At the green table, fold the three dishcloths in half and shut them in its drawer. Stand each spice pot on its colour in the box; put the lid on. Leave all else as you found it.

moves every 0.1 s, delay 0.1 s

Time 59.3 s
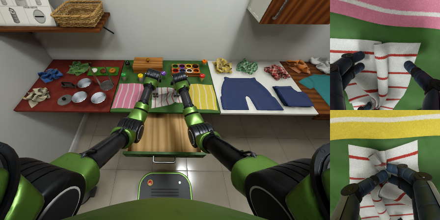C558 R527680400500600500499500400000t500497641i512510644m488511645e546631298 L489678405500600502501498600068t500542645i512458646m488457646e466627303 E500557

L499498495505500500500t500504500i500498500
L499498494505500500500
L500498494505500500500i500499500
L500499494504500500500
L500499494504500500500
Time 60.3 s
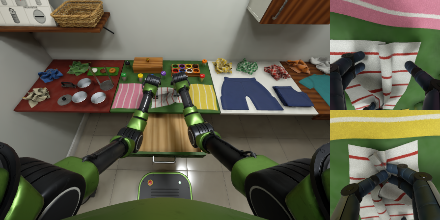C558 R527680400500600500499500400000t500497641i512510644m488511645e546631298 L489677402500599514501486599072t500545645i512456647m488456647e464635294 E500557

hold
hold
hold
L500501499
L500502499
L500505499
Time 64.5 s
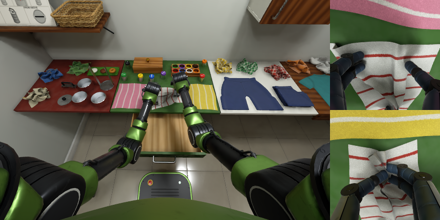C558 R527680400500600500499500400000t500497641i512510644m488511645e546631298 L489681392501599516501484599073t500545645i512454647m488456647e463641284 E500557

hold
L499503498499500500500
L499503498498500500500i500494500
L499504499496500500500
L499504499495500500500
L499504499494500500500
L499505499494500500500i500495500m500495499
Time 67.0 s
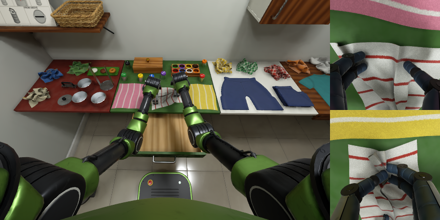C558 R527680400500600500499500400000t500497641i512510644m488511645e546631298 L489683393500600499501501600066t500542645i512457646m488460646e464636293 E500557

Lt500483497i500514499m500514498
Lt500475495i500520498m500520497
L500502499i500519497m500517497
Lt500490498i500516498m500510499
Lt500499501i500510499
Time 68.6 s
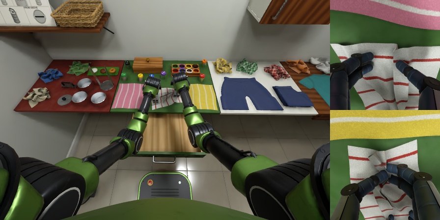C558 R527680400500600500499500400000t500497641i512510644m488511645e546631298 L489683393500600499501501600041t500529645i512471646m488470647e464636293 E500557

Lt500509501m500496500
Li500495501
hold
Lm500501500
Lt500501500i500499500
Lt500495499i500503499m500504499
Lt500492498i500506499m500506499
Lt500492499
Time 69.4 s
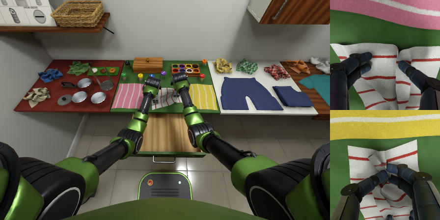C558 R527680400500600500499500400000t500497641i512510644m488511645e546631298 L489683393500600499501501600046t500532645i512469646m488468646e464636293 E500557

hold
Lt500498500
Li500505500
Lt500500501i500504500m500500501
Lt500497500i500506500m500502500
Lt500489497i500513497m500509498
L499503498t500479493i500519495m500516496
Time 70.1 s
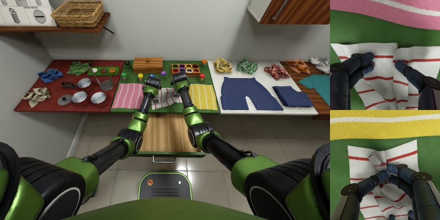C558 R527680400500600500499500400000t500497641i512510644m488511645e546631298 L489683393500600499501501600036t500526645i512473646m488473646e464636293 E500557

Lt500477491i500521494m500518495
Lt500483493i500516496m500514496
Lt500489496i500511497m500513496
L500500499t500491498i500510498
Li500510497m500509497
Lt500489496i500512496m500510497
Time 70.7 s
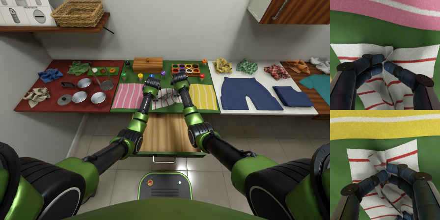C558 R527680400500600500499500400000t500497641i512510644m488511645e546631298 L489683393500600499501501600000t500506639i512491643m488489643e464636293 E500557

L500502499m500511496
Lt500489495i500513495m500512496
Lt500488495
Li500514495
L500503499m500512495
Lt500487494m500513495
Li500515494
hold
Lt500486493m500513494
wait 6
L500502499
L500501499
L500500499
L500498499
L500496500m500514494
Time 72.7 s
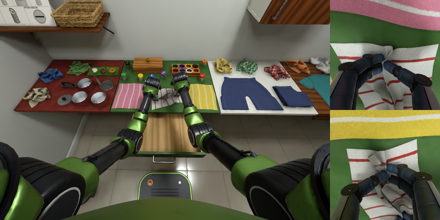C558 R527680400500600500499500400000t500497641i512510644m488511645e546631298 L489683393500600499501501600000t500506641i512490645m488490645e464636293 E500557

R501498499 L500495500501500500500i500516493
L500493501
L500493500
R500497499 L500492501
R500496498 L500491501
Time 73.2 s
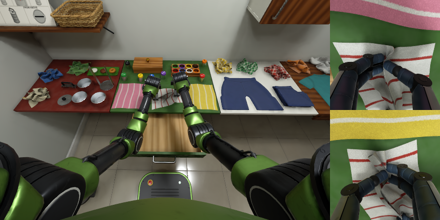C558 R527680400500600500499500400000t500497641i512510644m488511645e546631298 L489681393500600500501500600000t500506641i512490645m488491644e464636293 E500557

R500494498 L500490502
R500492498 L500489502
R500490498 L500489503
R500489497 L500488503
R500489497 L500487504
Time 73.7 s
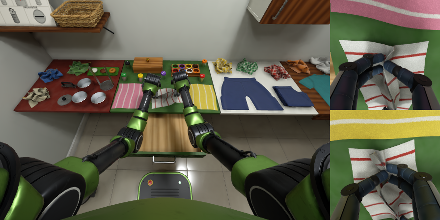C558 R527677400500600500498500400000t500497641i512510644m488511645e546631298 L489678394500600500501500600000t500506641i512490645m488491644e464635294 E500557

R500489497 L500487504
R500488497 L500487503
R500488497 L500488503
R500489497 L500489503
R500492498 L500491502
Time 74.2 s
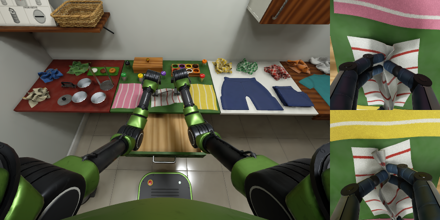C558 R527673399500600500498500400000t500497641i512510644m488511645e546632298 L489673396500600500501500600000t500506641i512490645m488491644e465633296 E500557

L500494501
R500497499
hold
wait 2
R500496498 L500496499
R500493497 L500493498
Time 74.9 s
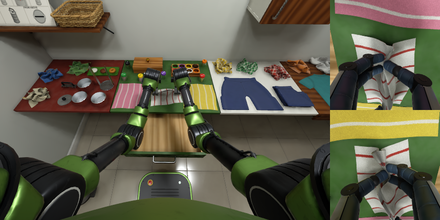C558 R527672399500600500499500400000t500497641i512510644m488511645e546631298 L489671397500600500501500600000t500506641i512490645m488491644e465632297 E500557

R500488495 L499489498
R499485494 L499485497
R499483493 L499483497
R499482493 L499482496
R500482493 L499482496
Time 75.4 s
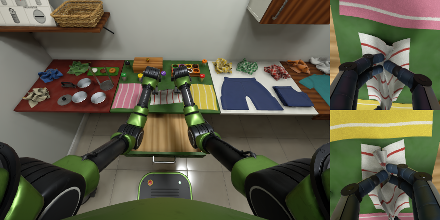C558 R527668397500600500499500400000t500497641i512510644m488511645e546632297 L488668396500600500501500600000t500506641i512490645m488491644e465632298 E500557

R500482492 L499482495
R500483490 L499483493
R500485488 L499484491
R500486486 L499486488
R500487485 L500487486
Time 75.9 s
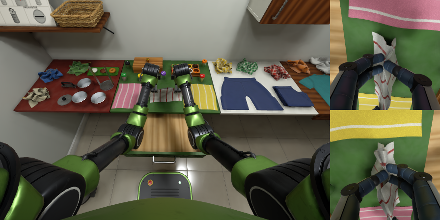C558 R527662395500600500499500400000t500497641i512510644m488511645e546632296 L488662395500600500501500600000t500506641i512490645m488491644e465632298 E500557

R500487485 L500487485
R500487485 L500487485
R500489486 L500489487
R500492489 L500492490
R500495492 L500495493
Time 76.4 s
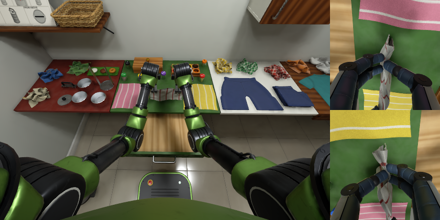C558 R527657389500600501499501400000t500497641i512510644m488511645e546634294 L488656390500600500501500600000t500506641i512490645m488491644e465634295 E500557

hold
R500498498
hold
hold
hold
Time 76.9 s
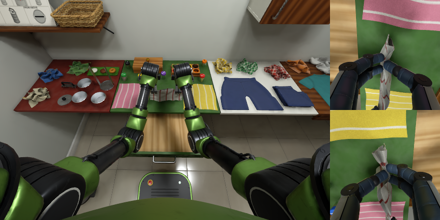C558 R527656388500600500499500400000t500497641i512510644m488511645e546635293 L488655388500600500501500600000t500506641i512490645m488491644e465634295 E500557

hold
hold
hold
hold
hold
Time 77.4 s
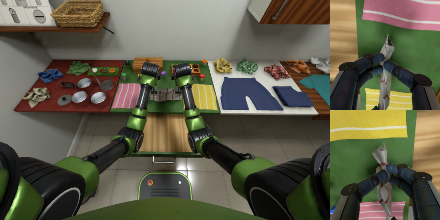C558 R527655388500600500499500400000t500497641i512510644m488511645e546635293 L488655388500600500501500600000t500506641i512490645m488491644e465634295 E500557

hold
R502499495501500499500 L501499494501500500500
R504499489502500499500 L503499489502500500500
R507499481503500500500 L506499482504500500500
R509499475505500500500 L509499476505500500500
R510499472505500500500 L510499472506500500500
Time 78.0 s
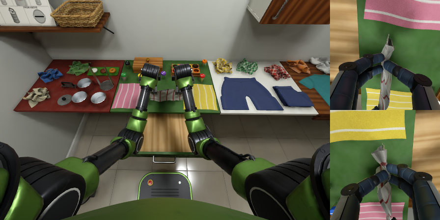C558 R528655386500600501499501400000t500497641i512510644m488511645e547637290 L488655386500600501501499600000t500506641i512490645m488491644e465636292 E500557

R511500470506500500500 L511499470506500500500
R511500470505500500500 L511499469506500500500
R511500469505500500500 L511500470505500500500
R511499470505500500500 L511500470505500500500
R511499470506500500500 L510500470505500500500
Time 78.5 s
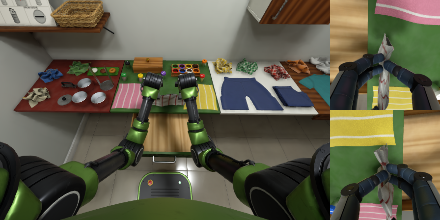C558 R532655375500600509499509400000t500497641i512510644m488511645e550644279 L493655375500600510501490600000t500506641i512490645m488491644e465642281 E500557

R511501471506500500500 L511501470506500500500
R510503471506500500500 L510502471506500500500
R510506473506500500500 L511506474506500500500
R510510476506500500500 L510510477506500500500
R511514479506500500500 L510514479505500500500
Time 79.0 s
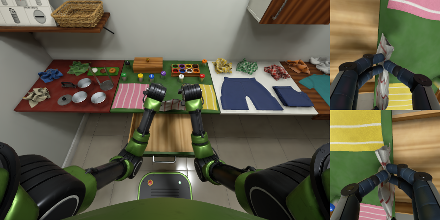C558 R536656364500598517499517402000t500497641i512510644m488511645e553649265 L497656365500599517501483598000t500506641i512490645m488491644e463647270 E500557

R511517481505500500500 L510517481506500500500
R510519482505500500500 L510519482506500500500
R510520483506500500500 L511520483506501500500
R510520483506500499500 L510520483506500500500
R510520484506500499500 L510520484506500500500
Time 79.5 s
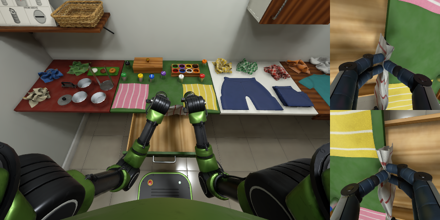C557 R539662358500597524499524403000t500497641i512510644m488511645e557652251 L500662358500597524501476597000t500506641i512490645m488491644e460650260 E500557

R508520486506500500500 L508520485505500500500
R506521488505500500500 L506521488505500500500
R504521491504500500500 L504521492504500500500
R502521494504500500500 L503521495504500500500
R501521497 L502521497503500499500
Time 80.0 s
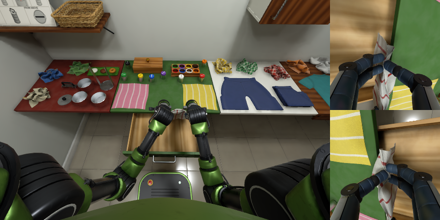C557 R540675359500595532500532405000t500497641i512510644m488511645e558656246 L501675359500595532500468595000t500506641i512490645m488491644e454656258 E500557

R501521498504500500500 L501521497503500500500
R501521498 L500521497503500500500
R501521497503500500500 L500521497504500500500
R500517498503500500500 L500518498
R500514498 L500514498
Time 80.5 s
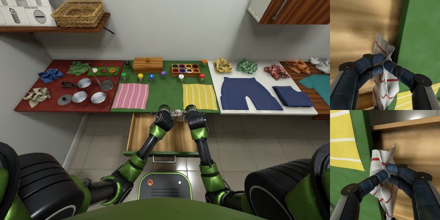C557 R541683359500593535500535407000t500497641i512510644m488511645e560656240 L502683359500594535500465594000t500506641i512490645m488491644e452656254 E500557

R500509498502500500500
L500504499501501500500
hold
hold
hold
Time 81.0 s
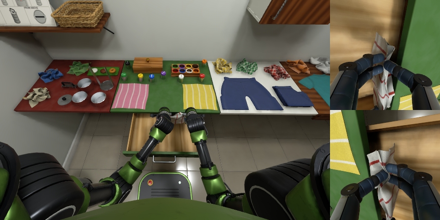C557 R541687358500593538500538407000t500497641i512510644m488511645e560656238 L502687358500593537501463593000t500506641i512490645m488491644e451656253 E500557

hold
hold
hold
hold
L500499500
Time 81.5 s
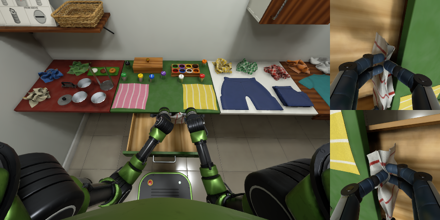C557 R541687358500593538500538407000t500497641i512510644m488511645e560656238 L502687358500593537501463593000t500506641i512490645m488491644e451656253 E500557

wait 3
R500499498 L499499498
R500498497 L499499496
R500498494 L499499493
R499498492 L500498492
R499499490 L500498491
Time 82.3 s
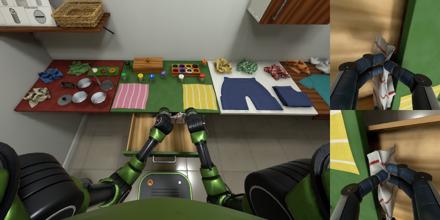C557 R541687358500593538500538407000t500497641i512510644m488511645e560656237 L502687358500593538501462593000t500506641i512490645m488491644e451656252 E500557

R499498490 L500498490
R500498490 L500499490
R500498490 L500498490
R500499491 L500498491
R499499493 L500498493
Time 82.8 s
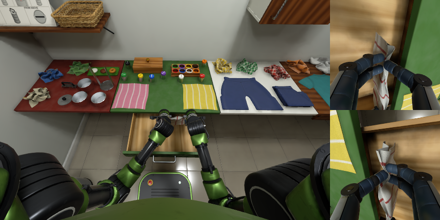C557 R541686354500593538500538407000t500497641i512510644m488511645e561655234 L502686354500593538501462593000t500506641i512490645m488491644e449656250 E500557

L500499495
hold
R500499498
hold
hold
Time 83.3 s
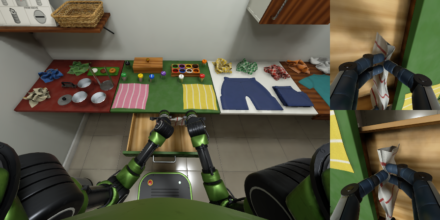C557 R541686353500593538500538407000t500497641i512510644m488511645e562655233 L502686353500593538501462593000t500506641i512490645m488491644e448656250 E500557

hold
hold
hold
hold
hold
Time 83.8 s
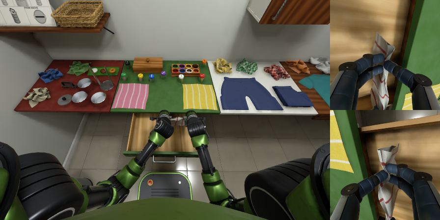C557 R541686353500593538500538407000t500497641i512510644m488511645e562655233 L502686353500593538501462593000t500506641i512490645m488491644e448656249 E500557

hold
hold
hold
hold
hold
hold
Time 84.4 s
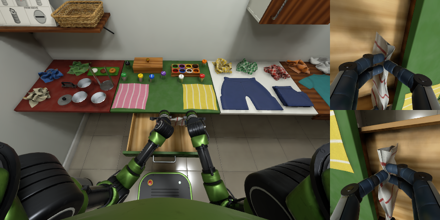C557 R541686353500593538500538407000t500497641i512510644m488511645e562655233 L502686353500593538501462593000t500506641i512490645m488491644e448656250 E500557

hold
R500501498 L499501498
R500502496 L499502496501499500500
R500504494501500500500 L499504494
R499506492502500500500 L500506491502500500500
R499507490 L500507490
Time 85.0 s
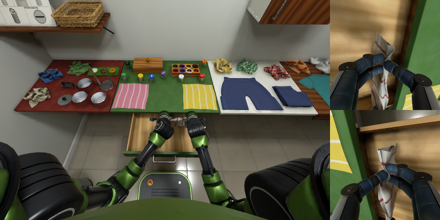C557 R541687352500593538500538407000t500497641i512510644m488511645e562655232 L502687352500592538500462592000t500506641i512490645m488491644e448656249 E500557

R500508489502500500500 L500508490502500500500
R500508490502500500500 L500508490502500500500
R500508490502500500500 L500509489502500500500
R500509489502500500500 L500509489502500500500
R499509488502500500500 L500509488
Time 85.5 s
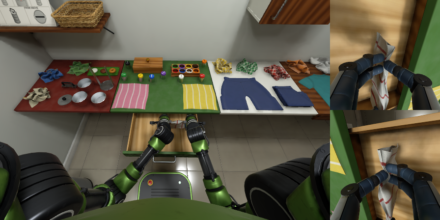C557 R541690348500591540500540409000t500497641i512510644m488511645e564654227 L502690348500591540500460591000t500506641i512490645m488491644e445656246 E500557

R500510488502500500500 L499509488502500500500
R499510488502500500500 L499510488502500500500
R500510488502500500500 L500510488502500500500
R500510487502500500500 L500510488502500500500
R500510488 L500510488502500500500
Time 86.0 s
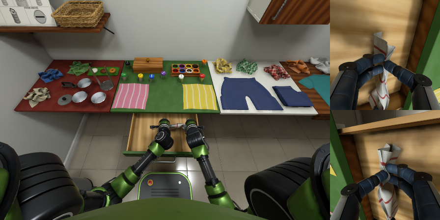C557 R541694344500590543499543410000t500497641i512510644m488511645e566653222 L502694344500590543500457590000t500506641i512490645m488491644e442656243 E500557

R500510488502500500500 L500510488502500500500
R499510488 L500510488
R499510488502500500500 L499510488502500500500
R500510488 L499510488
R500510489 L500510489
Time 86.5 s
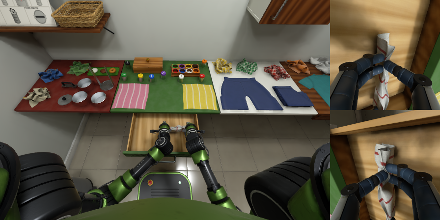C557 R541698340500589545499545411000t500497641i512510644m488511645e568651218 L502698340500589545500455589000t500506641i512490645m488491644e439656241 E500557

R500509490501500500500 L500509490
R500509490 L500509490501500500500
R500508490 L500509490
R500508490501500500500 L500509490
R500508491 L500508490
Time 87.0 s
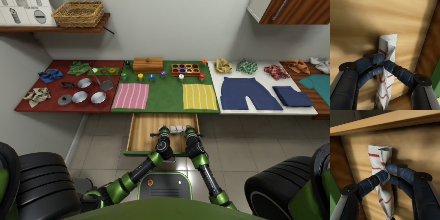C557 R541702336500589546499546411000t500497641i512510644m488511645e570649215 L502702336500589546500454589000t500506641i512490645m488491644e436655239 E500557

R499508491 L500508491
R499509490 L500508491
R499509490 L499508491501500499500
R500509490501500500500 L499508490
R500508491 L499508491
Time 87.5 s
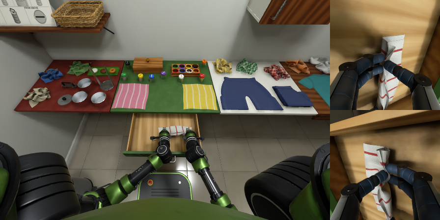C557 R541706332500589546499546411000t500497641i512510644m488511645e572648213 L502705333500589546500454589000t500506641i512490645m488491644e435655238 E500557

R500507492 L500507492
R500505493 L500506494
L500504496
hold
hold
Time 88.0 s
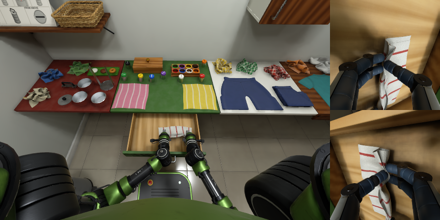C557 R541708330500588547499547412000t500497641i512510644m488511645e574647211 L502708330501588547500453588000t500506641i512490645m488491644e433655238 E500557

hold
R500501499 L500500498
R500501498499500500500 L500500497499500500500
R500502496498500500500 L500501495
R500502494497500500500 L500502494498500500500
R500503493 L500503493497500500500
R500503492497500499500 L500503493497500500500
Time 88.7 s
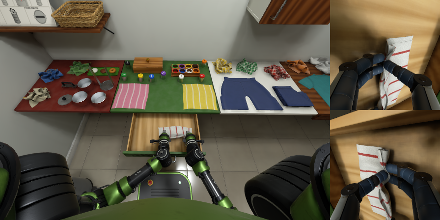C557 R541708329500589546499546411000t500497641i512510644m488511645e574647211 L502708329501589546500454589000t500506641i512490645m488491644e432655238 E500557

R499503493 L500503493497500500500
R499502495498500500500
hold
R500500498 L499501498499500500500
hold
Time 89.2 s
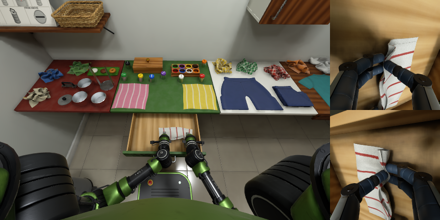C557 R541710327500590543499543410000t500497641i512510644m488511645e575647211 L502709327501590543500457590000t500506641i512490645m488491644e432655238 E500557

hold
hold
R500499499499500500500 L500499500i500516493
Rt500507496i500493497m500492497 L500498499499500500500t500492497i500509496m500507497
R500498499498500500500t500492502i500504501m500503500 L500498499498500500500t500506502i500497500m500496501
Rt500481504i500512502m500511502 L500497499t500516504i500488501m500488502
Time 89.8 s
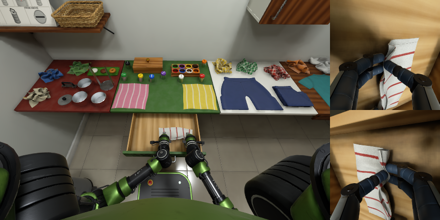C557 R541710326500591542499542409000t500497641i512510644m488511645e575647210 L502709327501591542500458591000t500506641i512491645m488491644e432655237 E500557

R500497499498500500500t500479504i500513502m500513502 L500497500498500500500t500518504i500486501m500486502
R500497499498500500500t500486503m500510502 Li500489502m500490502
R500497500498500500500t500494501i500504501 L500498499498500500500t500505501i500495501m500495501
R499498500498500500500t500499500m500501500 L500498499
R499498499498500500500 L500497499498500500500
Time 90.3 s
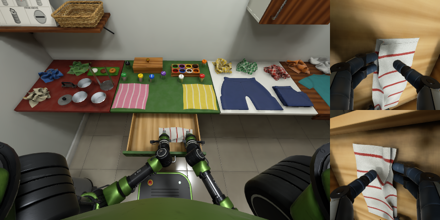C557 R541709326500592540499540408029t500476646i512522646m488522647e574647210 L502709326501592540500460592029t500524645i512478647m488478647e432655237 E500557

R500498499 L500497499498500500500
hold
R500499500499500500500
hold
hold
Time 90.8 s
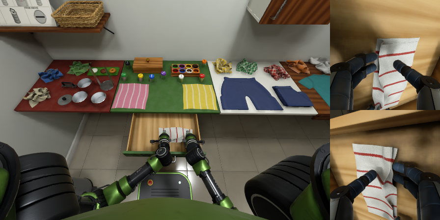C557 R541708326500592538499538408029t500476646i512523647m488522647e574647211 L502708326500593538500462593029t500524645i512477647m488477647e433655238 E500557

hold
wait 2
R500498498 L500499499
R500496497499500500500 L500497498499500500500
R500494496 L500494497
R499491496498500500500 L500491495498500500500
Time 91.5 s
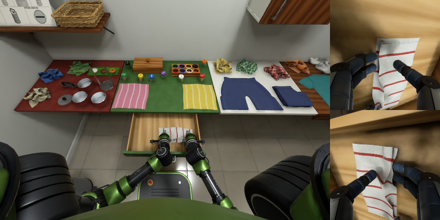C557 R541708326500593537499537407029t500476646i512523647m488522647e574647211 L502708326500593538500462593029t500524645i512477647m488477647e433655238 E500557

R500489496497500500500 L500488495497500500500
R500486496496500500500 L500486496496500500500
R500482498496500500500 L500482498496500500500
R500478499495500500500 L500479500495500500500
R499475501495499500500 L500475502495500500500
